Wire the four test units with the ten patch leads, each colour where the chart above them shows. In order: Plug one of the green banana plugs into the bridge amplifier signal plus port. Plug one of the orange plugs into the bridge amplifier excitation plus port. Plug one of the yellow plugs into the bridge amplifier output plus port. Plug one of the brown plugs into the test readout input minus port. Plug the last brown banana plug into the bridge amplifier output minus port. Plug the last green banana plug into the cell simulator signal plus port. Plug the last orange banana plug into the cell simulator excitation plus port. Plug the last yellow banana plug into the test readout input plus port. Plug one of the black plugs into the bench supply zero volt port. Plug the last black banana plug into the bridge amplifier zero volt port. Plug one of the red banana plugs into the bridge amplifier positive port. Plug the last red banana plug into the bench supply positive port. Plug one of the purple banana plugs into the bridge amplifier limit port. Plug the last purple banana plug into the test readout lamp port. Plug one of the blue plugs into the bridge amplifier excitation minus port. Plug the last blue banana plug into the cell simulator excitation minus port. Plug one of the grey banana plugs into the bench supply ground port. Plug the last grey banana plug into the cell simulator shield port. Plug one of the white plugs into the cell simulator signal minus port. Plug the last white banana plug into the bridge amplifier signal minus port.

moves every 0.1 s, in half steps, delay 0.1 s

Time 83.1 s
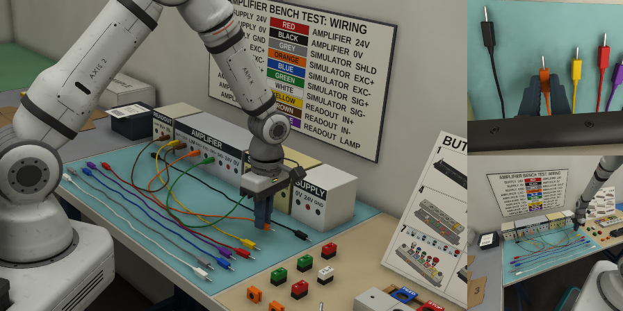C523 R522668540500600500437500422011e469535515

R491464519500464500500
R488470527500464500500
R485480533501464502500
R484486538501464502500
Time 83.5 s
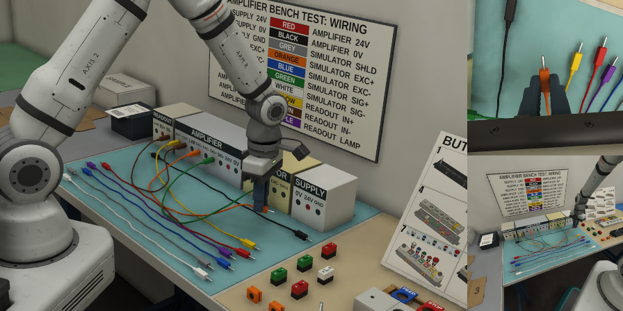C523 R520661545500600500460500408011e464532516

R483492541500464500500
R482496541500464500500
R481498540500464500500
R481500540501464502500
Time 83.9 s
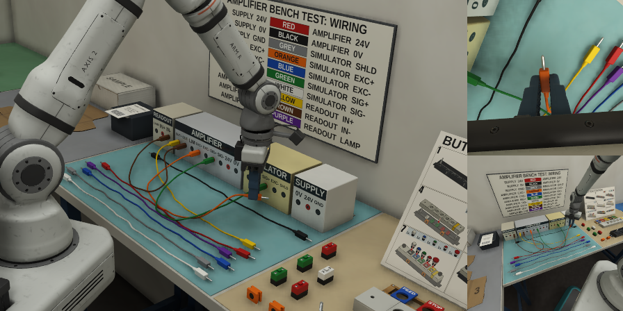C523 R516659554500600500487500401011e462532520

R482500541501464502500
R483500541500464500500
R483500541500464500500
R483502541502464499500
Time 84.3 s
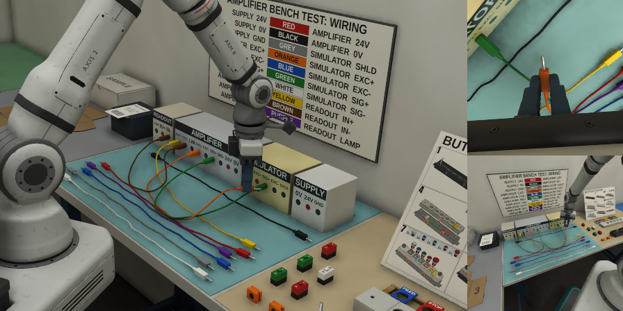C523 R513659561500600500511500401011e461533524

R486504542502464499500
R489506543500464500500
R492510541500464500500
R499516540500464500500
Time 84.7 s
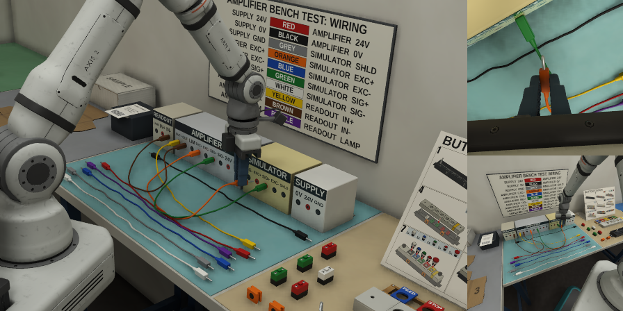C523 R509660572500600500541500409011e460535530

R508520536501464502500
R513526529501466502500
R514524522500476500500
R513520514502488499500
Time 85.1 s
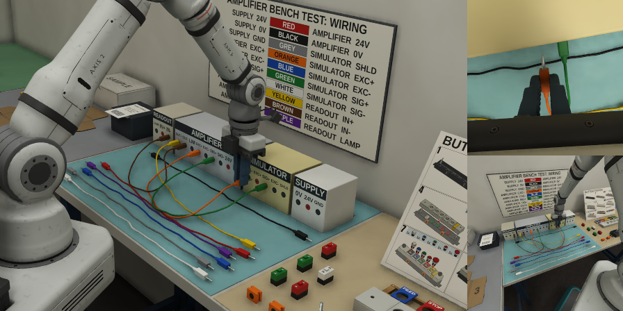C523 R511665579499600500563500422011e464540535

R508510507502496499500
hold
hold
R499500498
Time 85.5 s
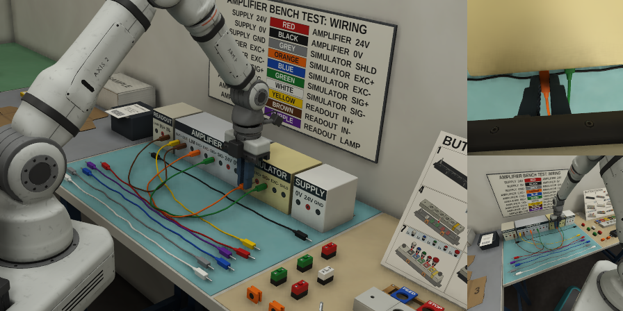C523 R513667580500600500566500425011e465542536

hold
R503500501
R507498506
R510498508
R512500512
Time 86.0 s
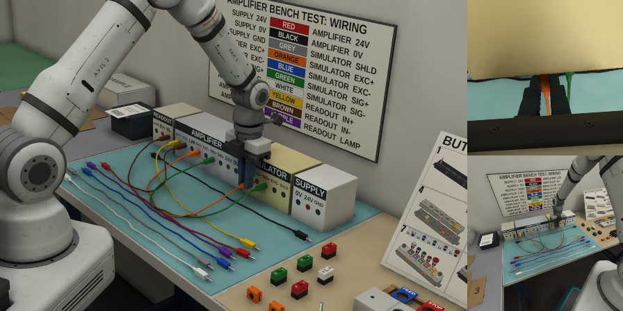C523 R514667581500600500566500424011e465542537

R515500513
R517500514499500498500
R522500519
R522500519
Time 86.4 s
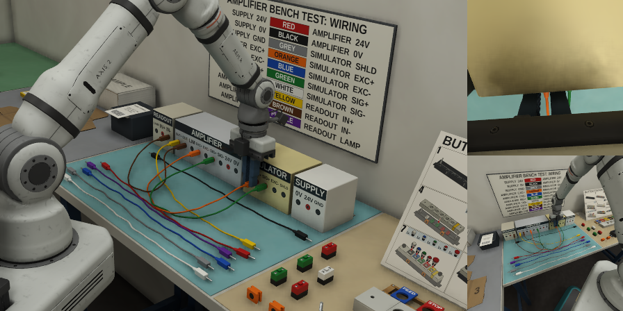C523 R516667584499600500566500425011e467544538

R522500519
hold
R508500507
R500500500
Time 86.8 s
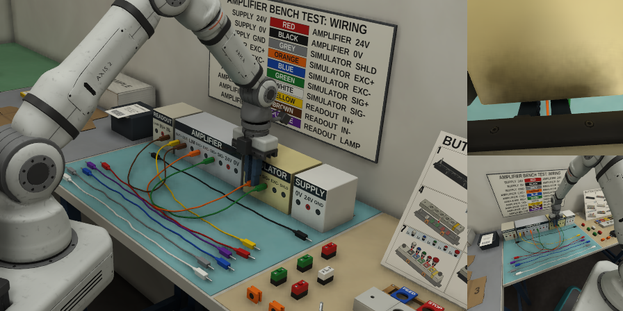C523 R517667584499600499566500425011e467546539

R498500496
hold
hold
R498500496498500501510
R498500496498500501509
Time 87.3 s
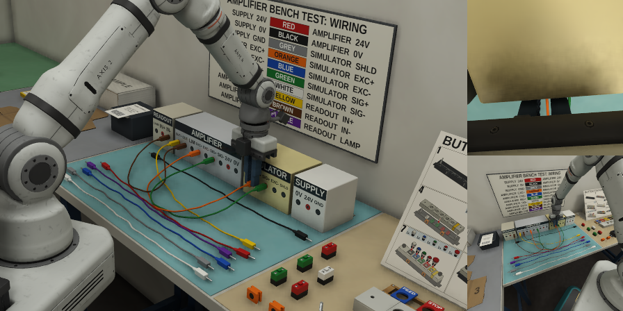C523 R517667584500600500566500425011e467545538

hold
R499498498
hold
hold
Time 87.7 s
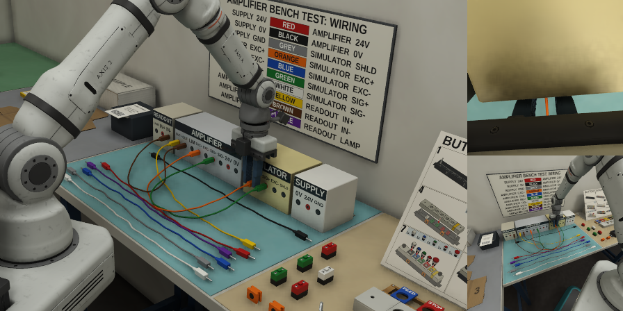C523 R517667584500600499566500425020e467545538

hold
R494484496
R491470489500502500500
R489466476502510499500
R493472466500522500504
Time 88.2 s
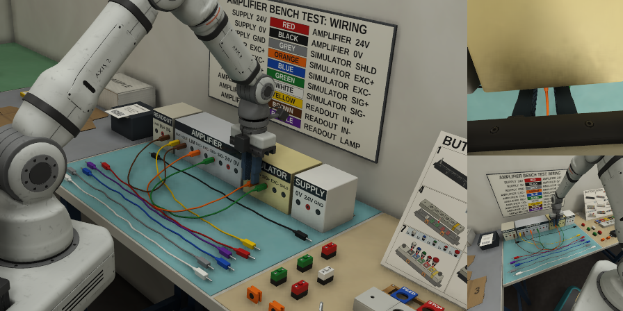C523 R516663583500600500565500424020e464541535

R496482458500532500500
R497490455500536500500
R499494454500538500500
R501498453500538500500
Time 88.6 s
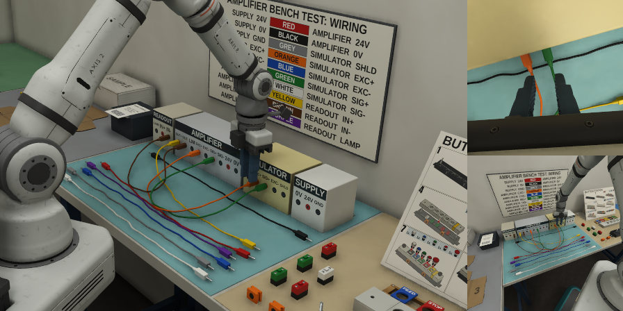C523 R515659573500600500544500410024e462536529

R501498453500538500500
R501498453498538501500
R501500453500538500500
R501500453500538500500
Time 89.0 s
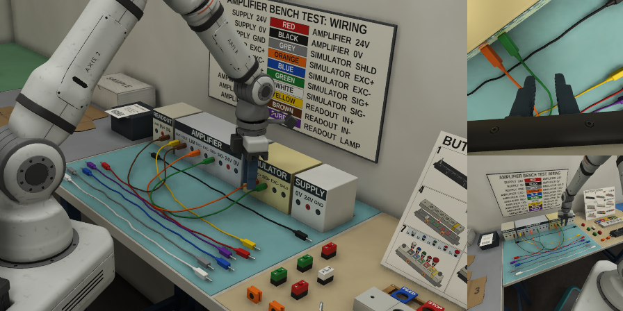C523 R515659563500600500517500401024e462533524

R499500454500538500500
R501500453500538500500
R501502453500538500500
R501504453498538501500
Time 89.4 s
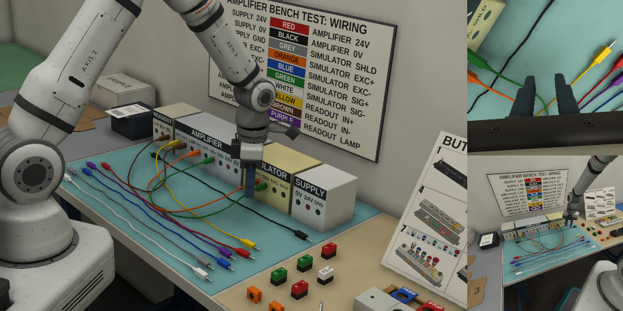C523 R515659554500600500491500400024e462532520

R499506454498538501500
R499508454500538500500
R501510453500538500500
R500514456500538500500
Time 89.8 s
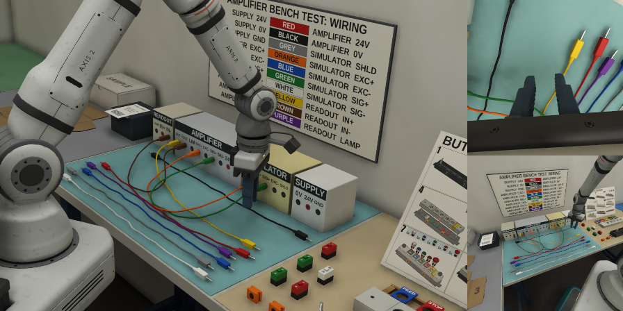C523 R515661543500600500460500409024e463530514

R501518458499538498500
R500520461499538498500
R498522468500530500500
R498520477498518501500
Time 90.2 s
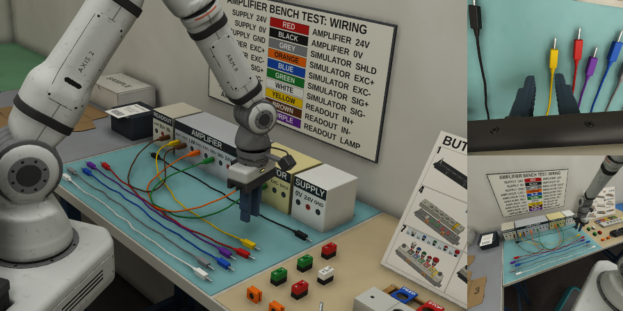C523 R515664535500600500438500422024e464530512

R501512488500508500500
hold
R499500498
hold
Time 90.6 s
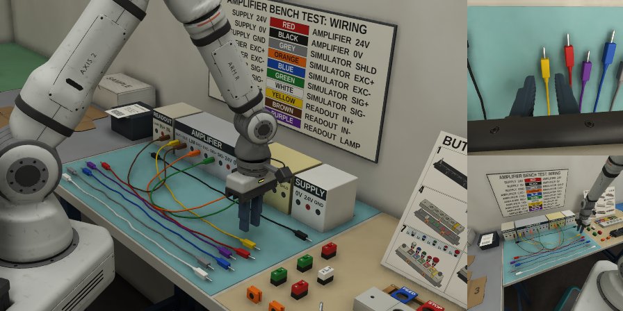C523 R514667532500600500431500428024e466531511

hold
R500512500500502500500
R500524500
R500534500498502501500
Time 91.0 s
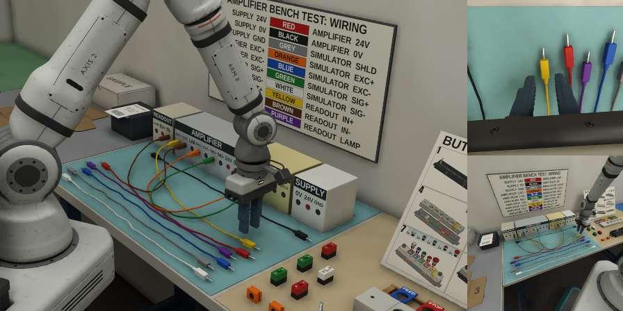C523 R514670532500600500430500428024e468533512

R500538500
R500534500500502500500
R500526500
R499514498
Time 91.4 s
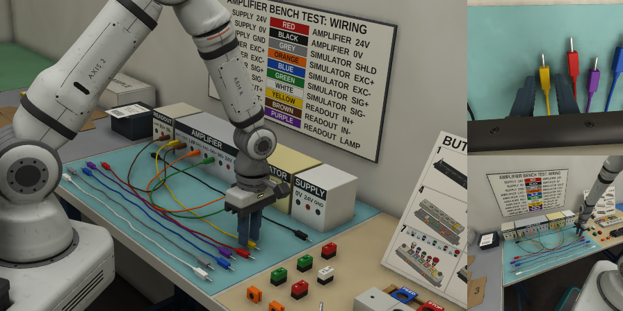C523 R514677532500600499430499429024e473537514

hold
hold
R500500500500500500476
hold
hold
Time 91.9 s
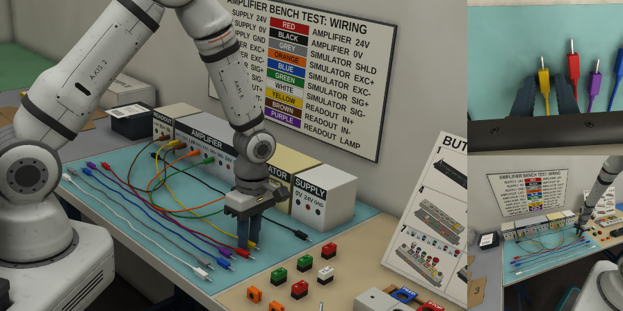C523 R514678531500600500430500429020e473537514

hold
hold
hold
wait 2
R500482500
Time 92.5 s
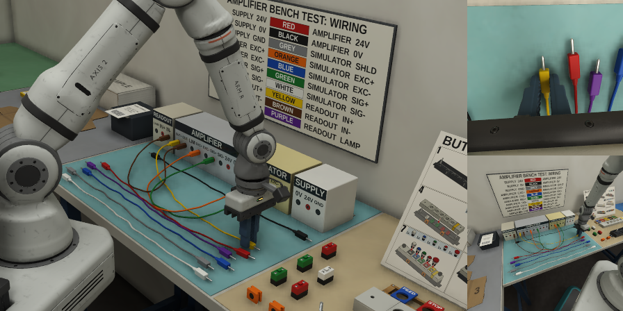C523 R514678531500600500430500429011e473537514

R498462501500498500500
R493436503500490500500
R482422508500482500500
R453432522500476500500
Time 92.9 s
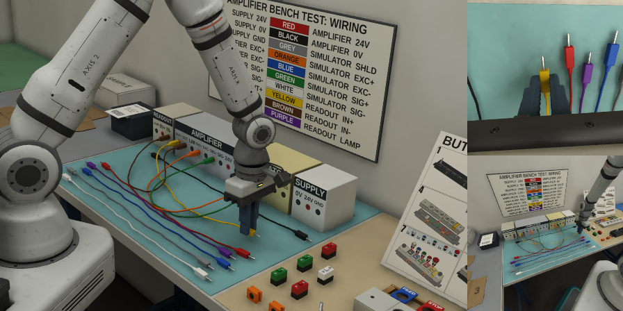C523 R513665532500600500435500424011e464530511

R423454538500472500500
R407478547500472500500
R403494549501472502500
R403502549501470502500
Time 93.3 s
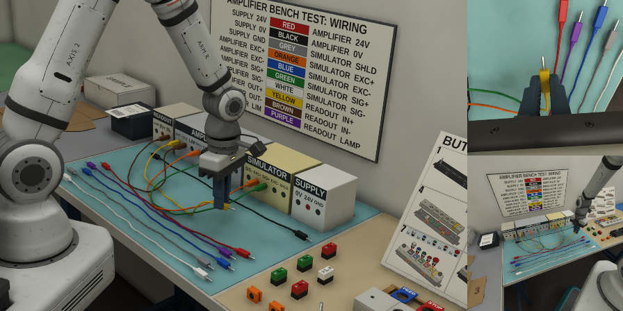C523 R494659542501600500452500412011e450523513

R403502553501470502500
R408502560501472502500
R414502568501472502500
R423502577501470502500
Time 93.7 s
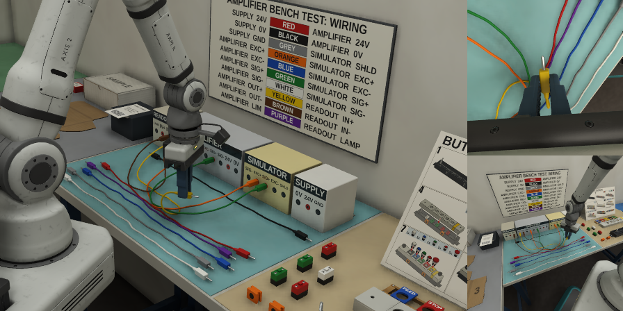C523 R477659553500600499470500405011e443522517

R432500586501470502500
R442500595501472502500
R454500600501472502500
R462500605501470502500
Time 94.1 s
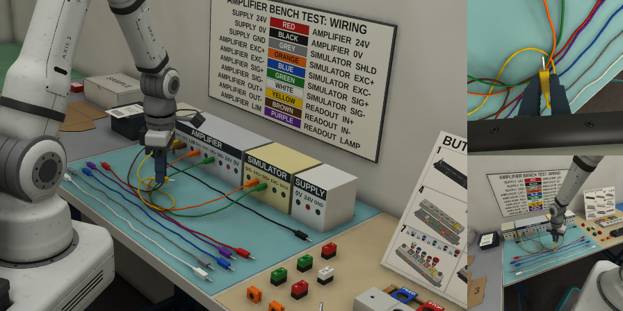C523 R463659572500600499492499400011e436523526

R468502607501470502500
R470502606502472499500
R470500606502472499500
R470498606501470502500
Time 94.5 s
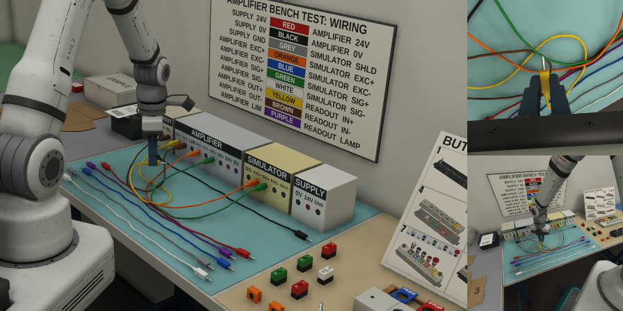C523 R455660598500600499517499401011e433530541

R471500606501470502500
R471500606503472501500
R470500606502472499500
R470500606500470500500
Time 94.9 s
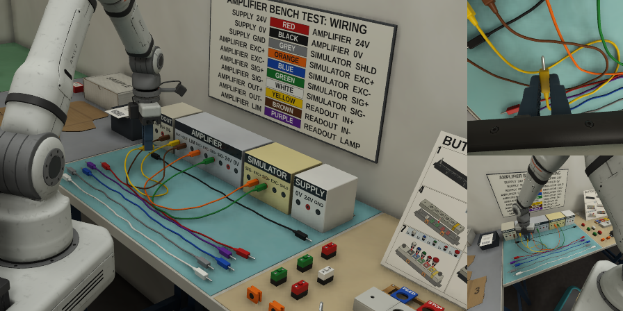C523 R449660622500600499538499408011e430539554

R471500606500470500500
R476504601503472501500
R484510595503474501500
R498524582500476500500
